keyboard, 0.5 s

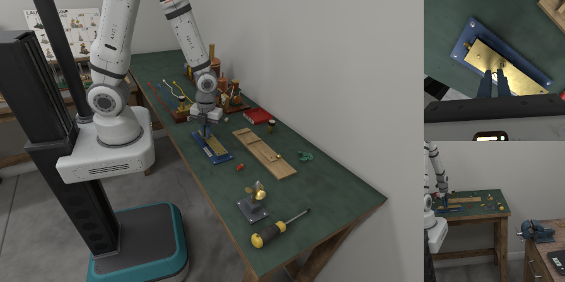R -10 504 692, 0 100 0, 93 0 -36, 9. Camera 1426, 2 61 79, 100 -3 0

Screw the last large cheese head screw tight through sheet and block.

> a1 e4 x9
